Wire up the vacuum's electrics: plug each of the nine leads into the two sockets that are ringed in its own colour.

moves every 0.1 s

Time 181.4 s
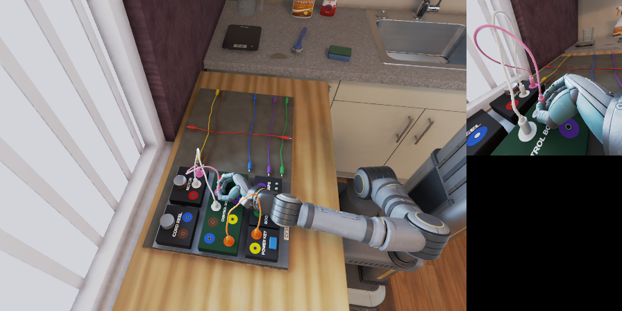C552 R488667348416554499496495600000t517529591i515548592m505532584e607651310

hold
Ri502490494m499499504
Rm498498504
R497511500m498498503
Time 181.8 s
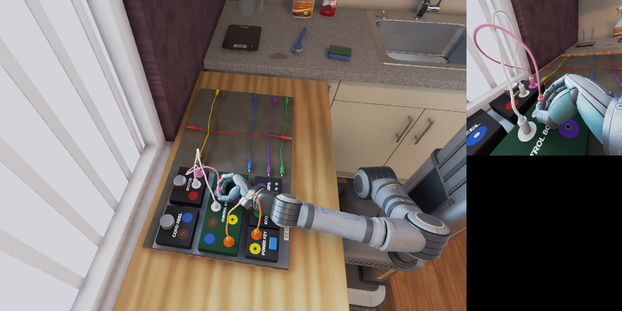C552 R488667348416554499496495600000t517528591i515547592m504530584e606651310

Rm499499504
Rm500500505
Rm501502506
hold
hold
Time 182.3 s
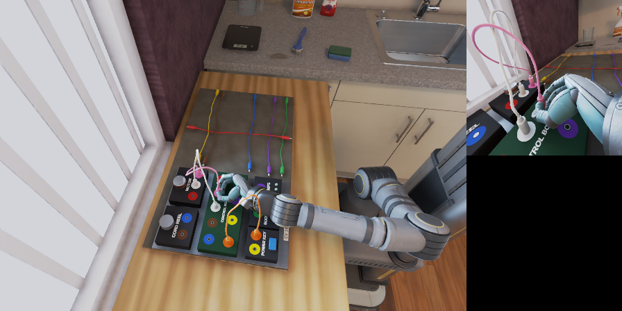C552 R488667348416554499495495600000t518528591i516547592m504529586e606651310

hold
R499505501t498511495i501492495m500502502
R500500502t499505498i500496498m500501501
Rt500499500i501500500m500501500
R501499502i500501500
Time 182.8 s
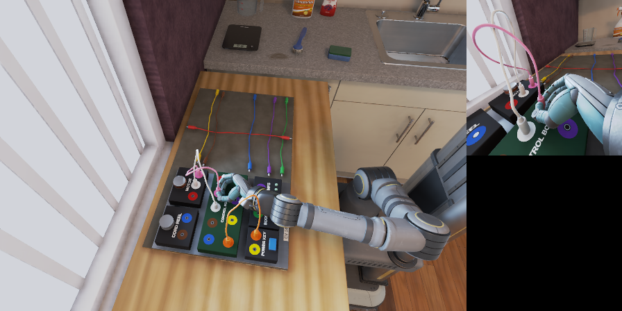C552 R488667348417555499496495600000t518527591i515547592m504529585e607651310

R503497502t500498500i500502500
R507494502t500498500i500503500m500500501
R511490502t499495501i499506500m500500495
R514488502t497495499i499507499m500501487
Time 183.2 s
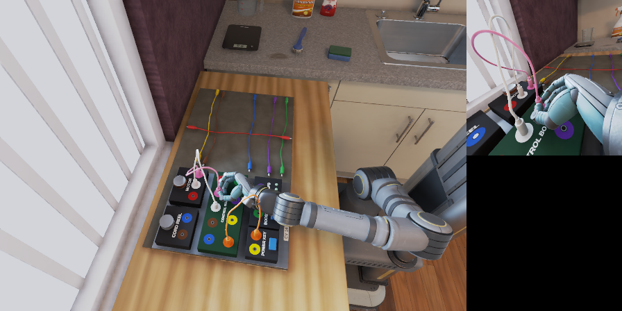C552 R489665348416555499496496600002t518525591i516550592m504529586e609650311

R513489502t497498499m501504482
R511491501m501505485
Rm500504493
R503497501t499501500m500504495
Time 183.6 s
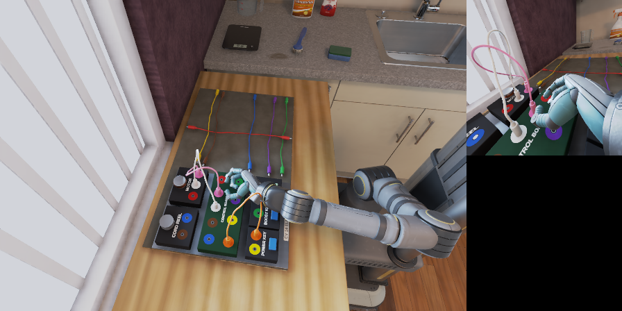C552 R494662348416555499496496600010t515522591i515556591m505534566e612650311

hold
hold
hold
Rm500500499
Re498508495
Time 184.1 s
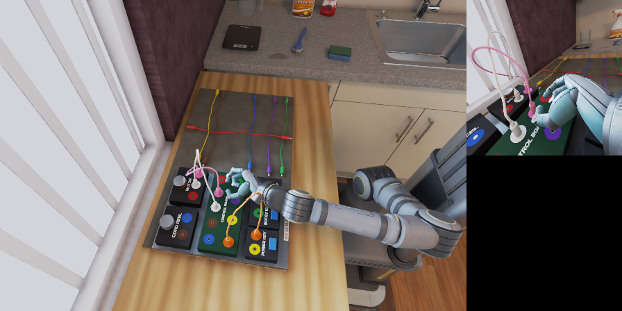C552 R494661348416555499496496600011t514523591i515556591m505536563e613650311

Re495518489
Re492528484
Re489534483
Re487537484
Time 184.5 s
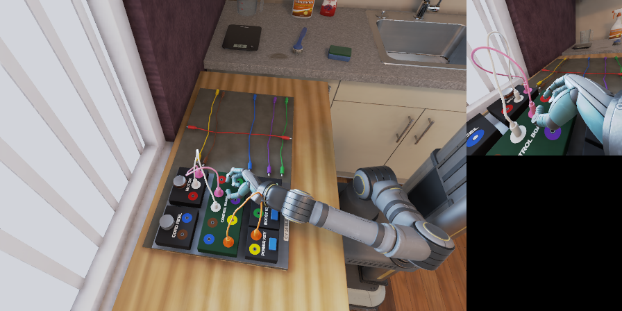C552 R494662348416555499496496600011t514523591i515556591m505536562e611657307

R502499501500498500500e492528489
R507495502500494500500e504511496
R512488504499489500500
R516480506499484500500
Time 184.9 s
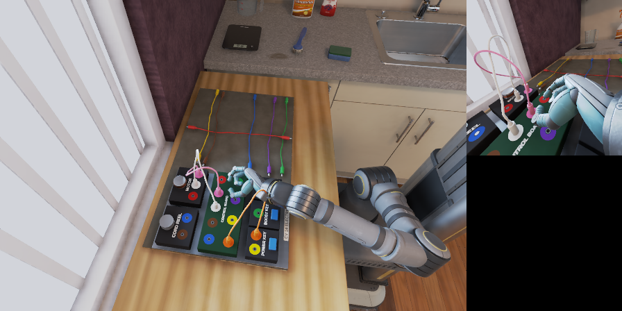C552 R496660348416555495491495599011t514523591i515556591m505536562e611663305

R513469512499483500500e522461519
R508453522498484500500e509454524
R503437530494485499500e498446530
R502426535490484499500e495432542
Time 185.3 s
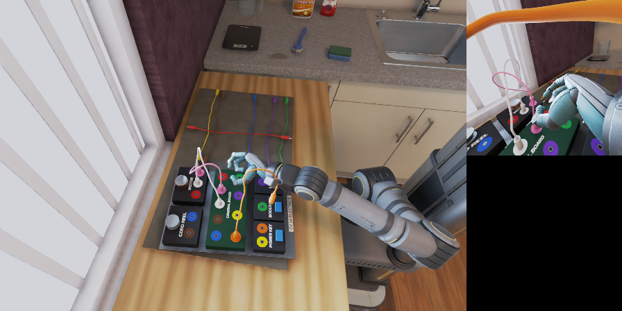C552 R498646354417554485475488596011t514523591i515556591m505536562e613656308

R499437530489484496500e496433548
R492456521494488497500e494454539
R493471515e495472528
R496484510498496499500e497485515
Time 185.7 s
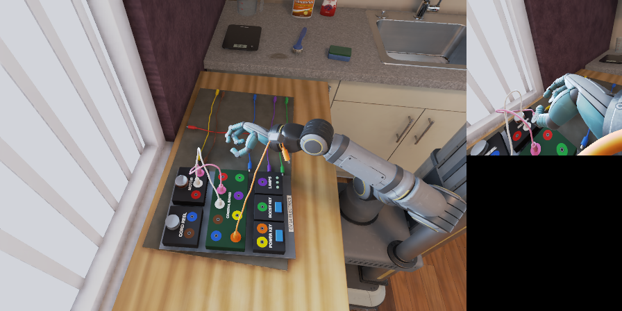C552 R496632360422555472463496593011t514523591i515556591m505536562e612638321

R498493505499498500500
hold
hold
hold
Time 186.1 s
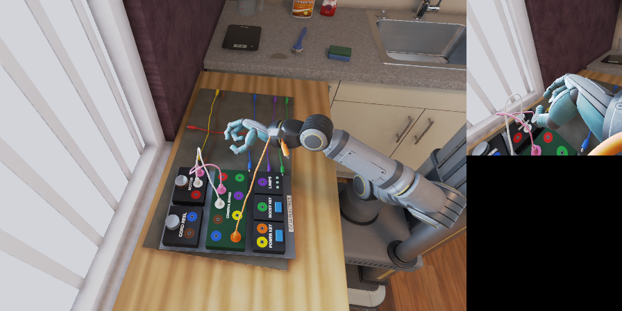C552 R496631360422555470462496592011t514523591i515556591m505536562e612636322

hold
hold
R499500502
R498502505500500499500
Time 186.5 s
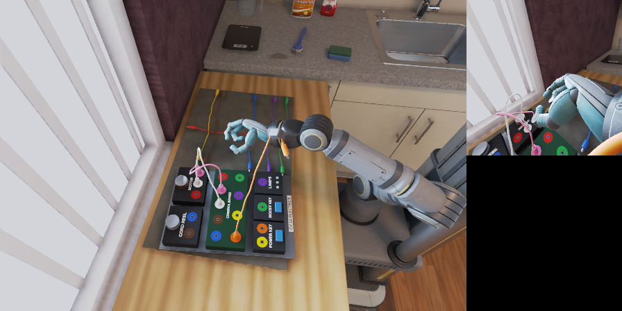C552 R496631360422555470462496592011t514523591i515556591m505536562e612636322

R495505510501501498500
R491508516502501496500
R487511524503502495500
R485514531503502493500e477493510
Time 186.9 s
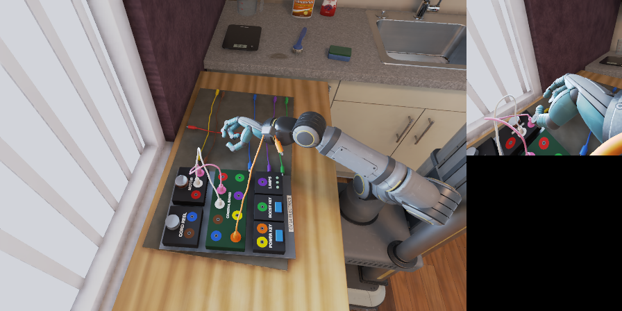C552 R494633365423558473463495593011t514523591i515556591m505536562e609635324

R483517539503502492500e472493513
R482519546503502491500e469491518
R483520554503502491500e468490524
R485519561503502491500e468488530
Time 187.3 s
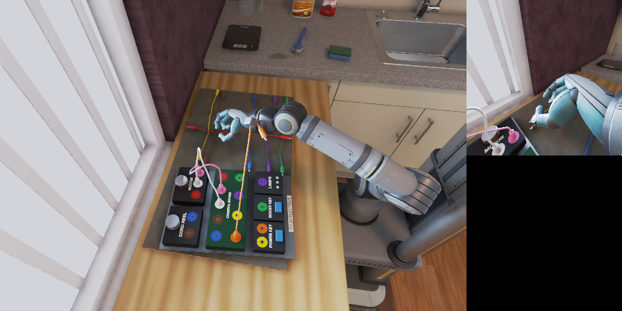C552 R488641381429567478465495594011t514523591i515556591m505536562e599632329

R489517568502502491500e470487536
R494513574501501492500e472485542
R500507579500500494500e477484549
R507498582495497496500e485481558
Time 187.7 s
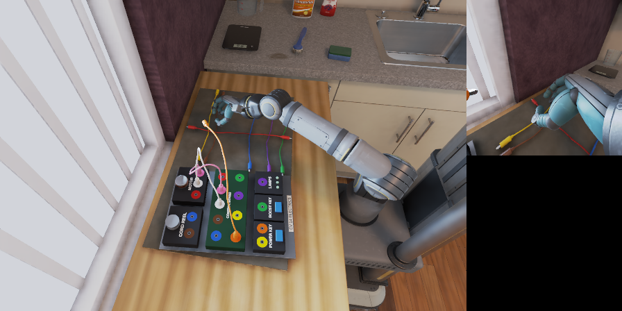C552 R485646404434574485469491595011t514523591i515556591m505536562e589630338

R508494569486493498500
R504492542483491502500
R499493518483489502500e503489549
R494498500487487500500e505492540
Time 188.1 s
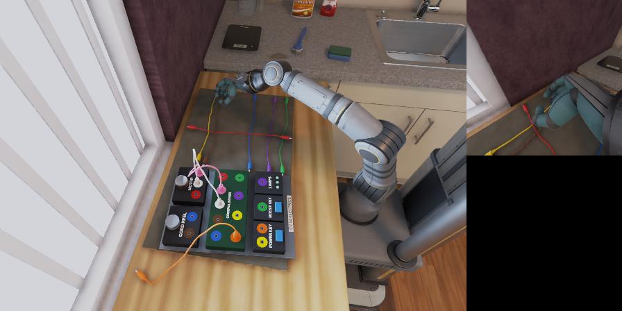C552 R487644417436569466459508591011t514523591i515556591m505536562e587625357

R491503486492486497500e505495531
R489504478497487496500e505497523
R491500474500487496500e506498519
R492493473502488498500e507498516
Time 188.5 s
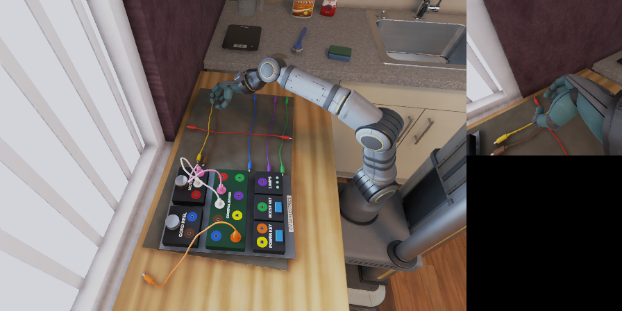C552 R484644410445570455447513584011t514523591i515556591m505536562e589623366

R495487473503488499500e508497513
R497481473504489500500e509497510
R499478473505489501500e509497508
R499478473506490502500e508498506
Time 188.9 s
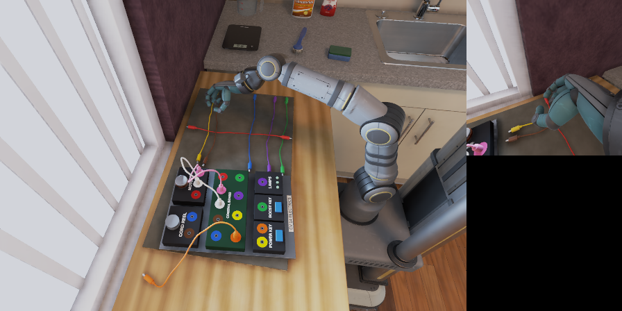C552 R483639401451573452437509577011t514523591i515556591m505536562e592622370

R498481472506490502500e506499504
R496486472506491501500e503500503
R495490473506491500500e500500503
R494493476505492500500e499500502
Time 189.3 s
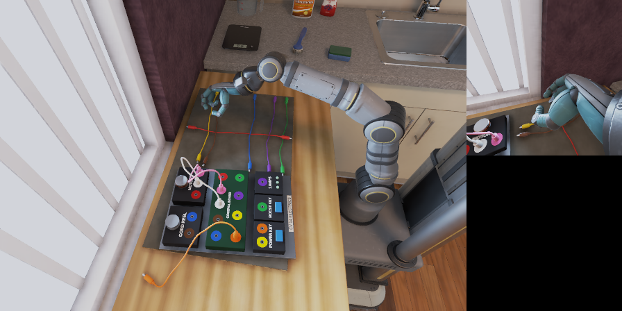C552 R482634392455576452429503570011t514523591i515556591m505536562e593622371

R495495480504493500500e498500502
R496496484503495500500e498500501
R497497488502496500500e498501501
R498498492502498500500e499501501
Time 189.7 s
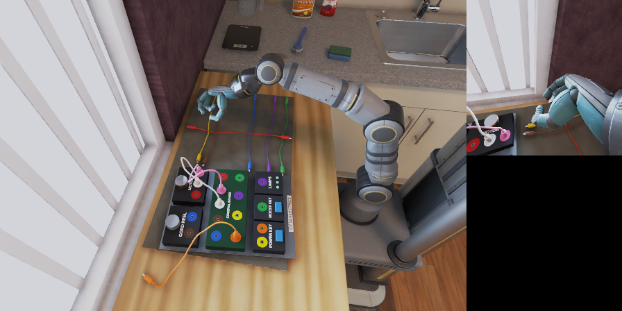C552 R481633386458577452425500566011t514523591i515556591m505536562e593622372

Re499500501
hold
hold
hold
R499510500
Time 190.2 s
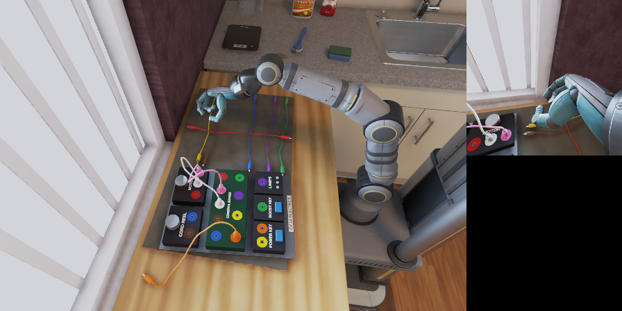C552 R480633386458578453425500566011t514523591i515556591m505536562e593622372

R499522500
R499537500
R499548499
R499556499
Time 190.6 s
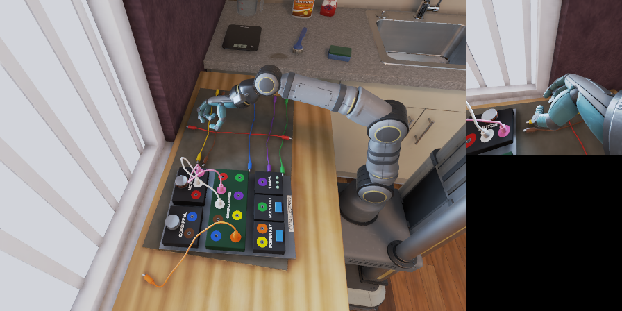C552 R480643386458578453425500566011t514523591i515556591m505536562e595621371

R498559498
R498559498
R497558498
R498549498
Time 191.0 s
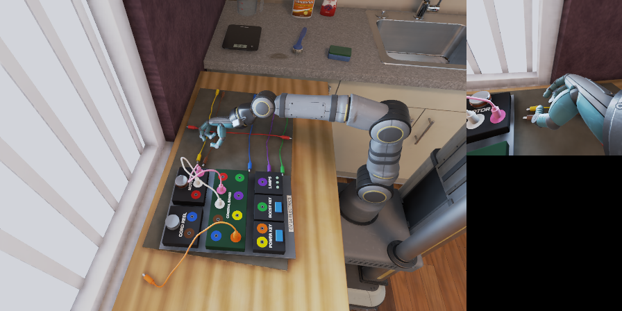C552 R480659385458578453425500566011t514523591i515556591m505536562e596621371

R498538498
R499522499
hold
hold
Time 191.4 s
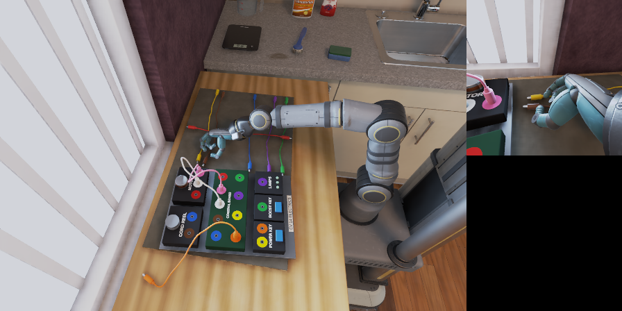C552 R479671384458578453425500566011t514523591i515556591m505536562e594622371

hold
hold
hold
R500500502 B500501500
R500500503 B500502500
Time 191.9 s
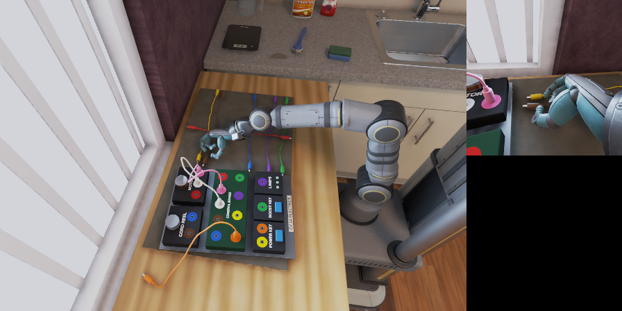C552 R479672384458578453425500566011t514523591i515556591m505536562e594622371

R500500505 B500504500
R500500507 B500506500
R500500509 B500508500
R501500511 B500509500
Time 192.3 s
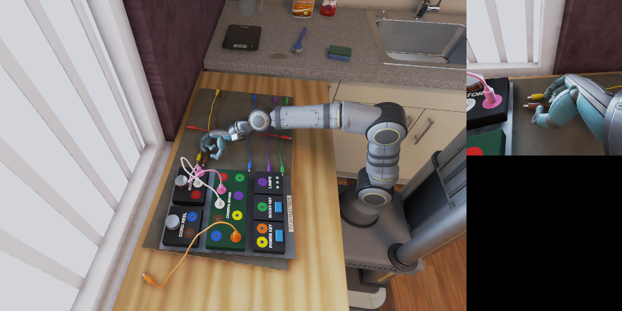C552 R479672384458578453425500566011t514523591i515556591m505536562e594622370

R501500513 B499510500
R501499515 B499512500
R502499516 B500513500
R501499517 B500514500
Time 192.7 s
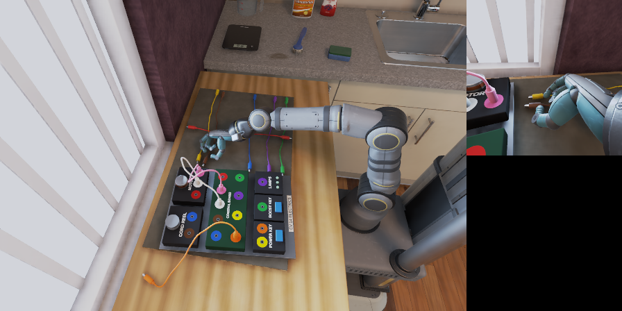C552 R479672383458578453425500566011t514523591i515556591m505536562e593622366

R501500520 B500515500
R502500520 B499516500
R502500521 B499516500
R502500522 B499516500
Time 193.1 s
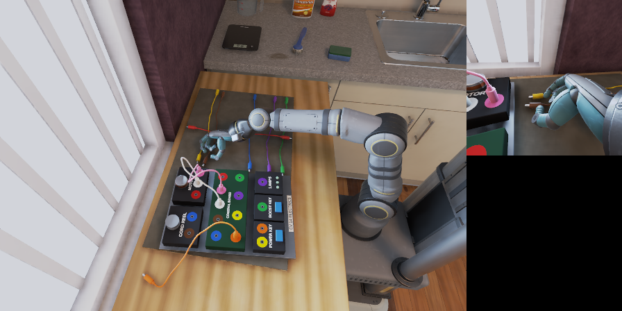C552 R479672383458578453425500566011t514523591i515556591m505536562e591623361

R502500523 B500517500
R502500522 B500517500
R502500522 B500517500
R502499522 B499516500
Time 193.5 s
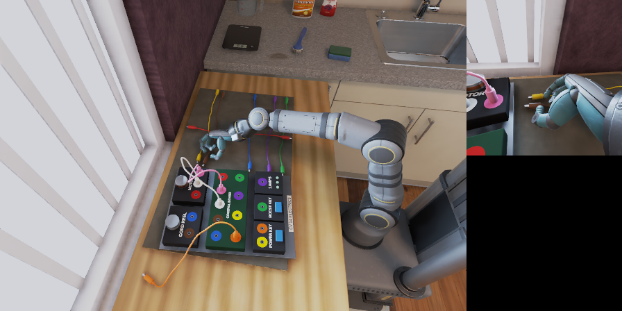C552 R479672383458578453425500566011t514523591i515556591m505536562e589623356

R502500521 B499516500
R501500520 B500516500
R501500519 B500515501
R501500518 B500513501
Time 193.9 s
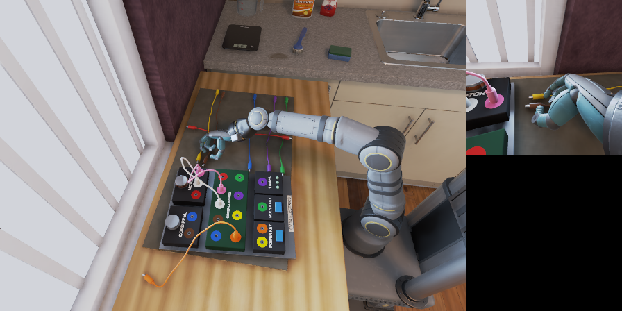C552 R479672383459578453425500566011t514523591i515556591m505536562e587624352

R502499517 B499512500
R502500516 B499511499
R501500513 B500510500
R501500512 B500508500
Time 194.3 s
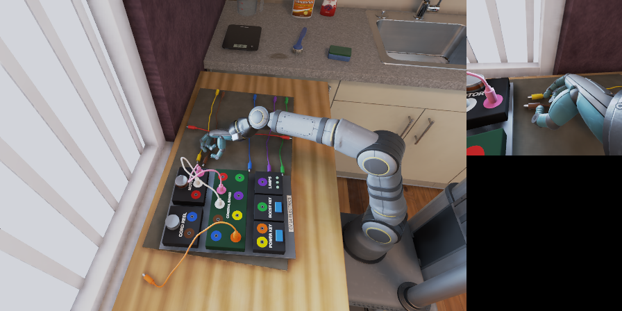C552 R479672384458578453425500566011t514523591i515556591m505536562e585625349

R500501510 B500507500
R501500508 B500505500
R500499505 B500504500
hold
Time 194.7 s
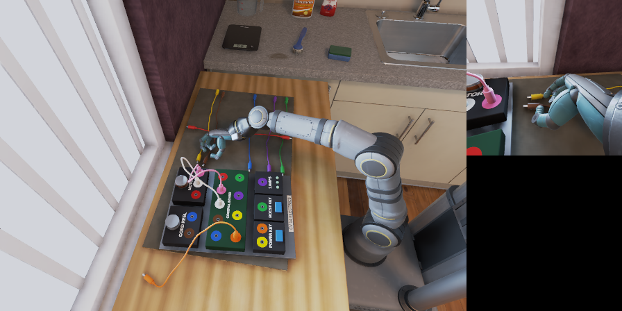C552 R479672384458578453425500566011t514523591i515556591m505536562e584626348

R500499502
hold
hold
R500500500
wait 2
R505489502
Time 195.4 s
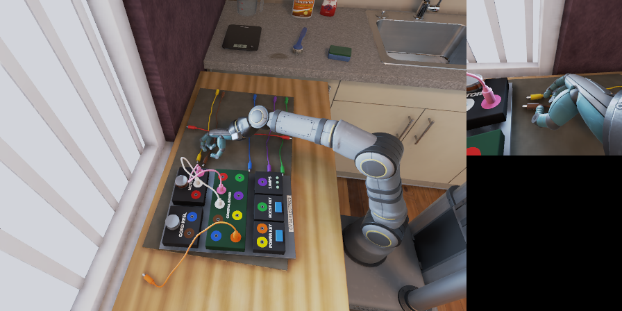C552 R479672384458578453425500566011t514523591i515556591m505536562e584626348

R512477503
R519465500502498500500
R522459494505495501500
R521462484509491501500
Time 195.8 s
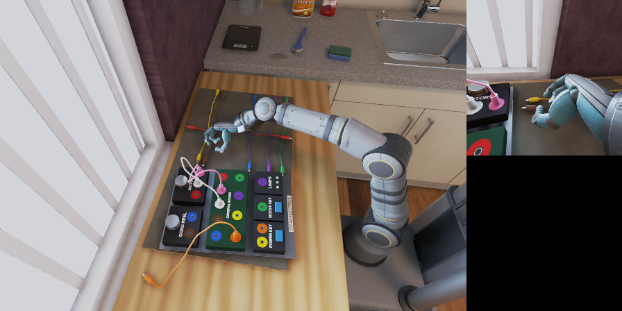C552 R484663384459579454424498564011t514523591i515556591m505536562e588624345

R518468476513487502500
R515474470516484502500
R513477467517483502500
R513478466517483502500
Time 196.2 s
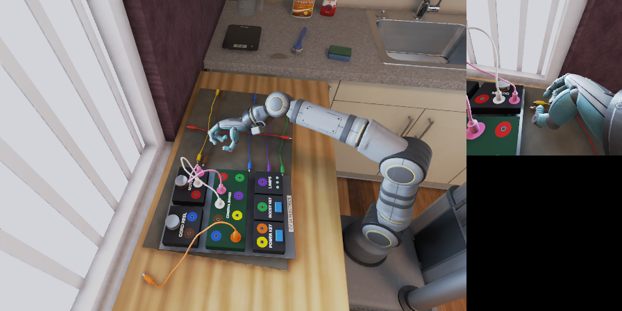C552 R490653376464585461415487550011t514523591i515556591m505536562e595621340

R513479466517483502500
R513479465517483502500
R513480465517483502500
R512480465516483503500
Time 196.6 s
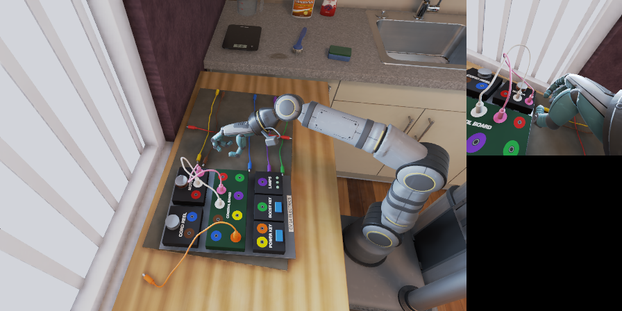C552 R494646364468591472407477530011t514523591i515556591m505536562e602620335

R510482465517483503500
R507484465517483502500
R504486465517484502500
R500488463517483502500
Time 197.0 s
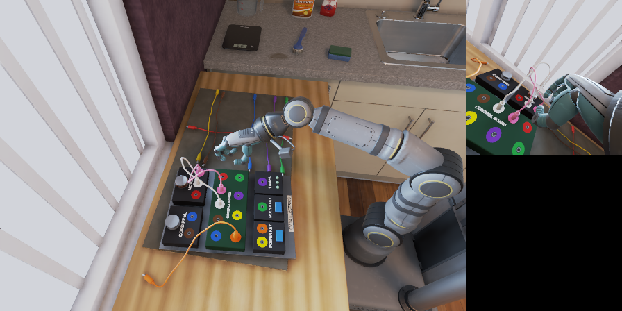C552 R497641353470594484405471506011t514523591i515556591m505536562e606619331

R497490460516483502500
R493493458517483502500
R488495456517483503500
R483498455517483503500
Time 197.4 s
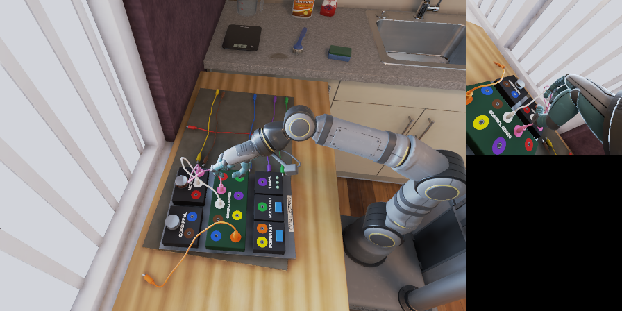C552 R495638340470595497406470482011t514523591i515556591m505536562e607619330

R480501455516483503500
R478503455516484503500
R477504455517483503500
R476504454517483503500
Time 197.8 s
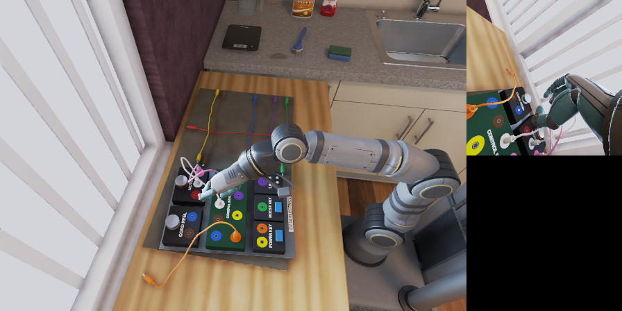C552 R488639325466594509413473459011t514523591i515556591m505536562e601620331

R476504455517483503500
R476505455517483502500
R477505455517484502500
R476506456517484503500
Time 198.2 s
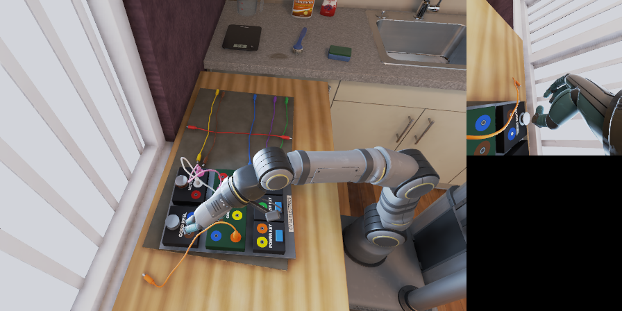C552 R480640311462590520423481438011t514523591i515556591m505536562e591621332

R476507458516484503500
R474512461516484503500
R471518465515485503500
R465528470512487502500
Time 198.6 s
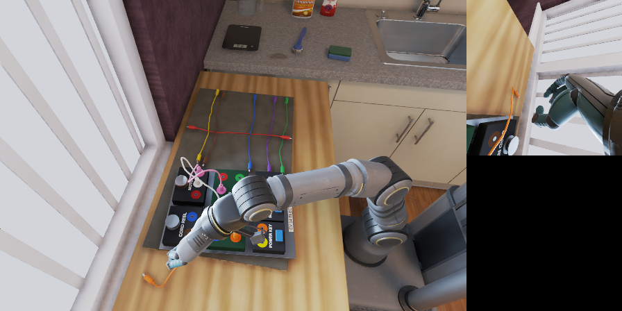C552 R471644298455584529436492423011t514523591i515556591m505536562e579626330

R461537475509491502500
R460541482506493501500
R464540488504495501500
R472532493503496501500
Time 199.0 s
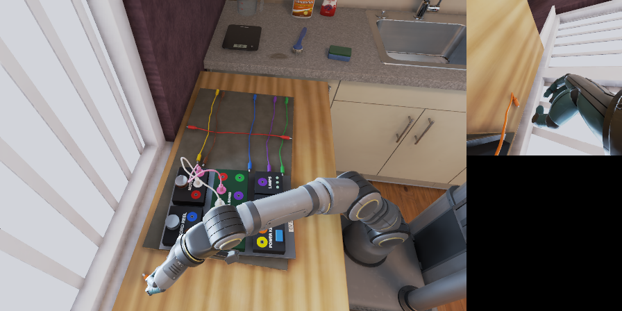C552 R458656291451581532444499417011t514523591i515556591m505536562e565635326

R480523496
R489513498501499501500
hold
hold
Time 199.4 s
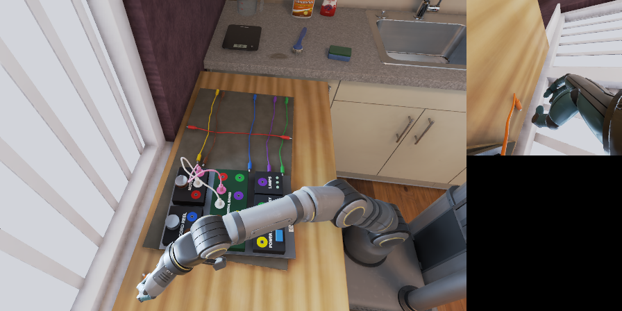C552 R453662290450580533446500416011t514523591i515556591m505536562e561639325

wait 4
R501499501
hold
hold
R500499501
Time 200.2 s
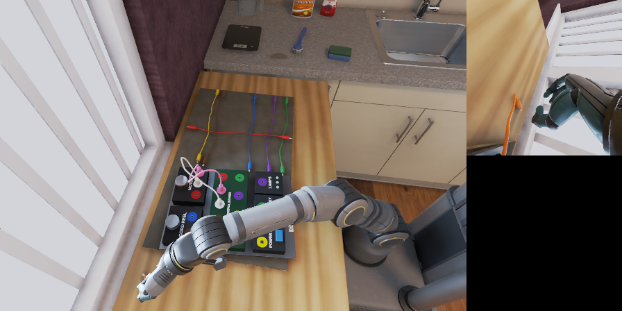C552 R453662290449580533446500416011t514523591i515556591m505536562e561639325

hold
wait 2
R498506503500500499500
R495514504499500498500
R491524507498500497500
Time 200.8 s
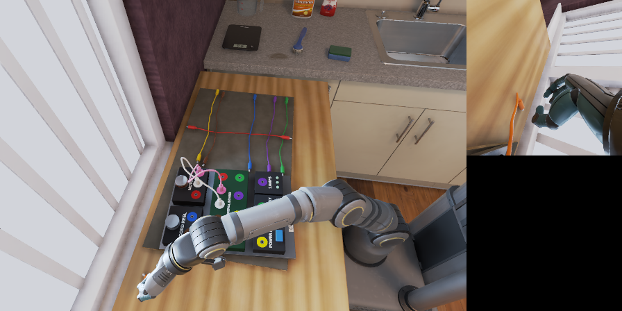C552 R452665290450581532446500416011t514523591i515556591m505536562e560640325

R489530508498500497500
R488531509498500497500
R489529508
R492523507
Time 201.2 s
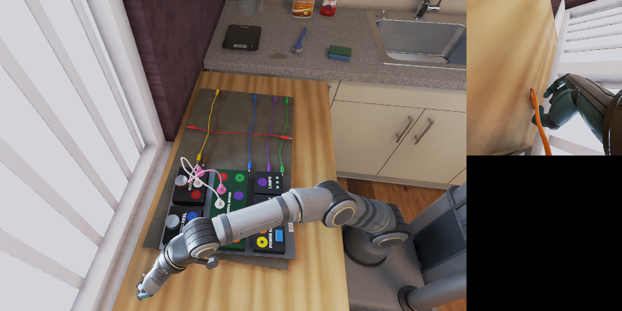C552 R449674293453583531446500416011t514523591i515556591m505536562e557643326

R495517505
R498512503
R499508501
hold
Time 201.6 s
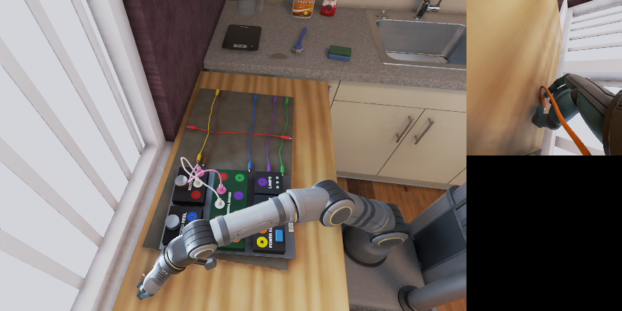C552 R448679293453583531446500416011t514523591i515556591m505536562e556644327

hold
hold
hold
Rt500505500i500495500
hold
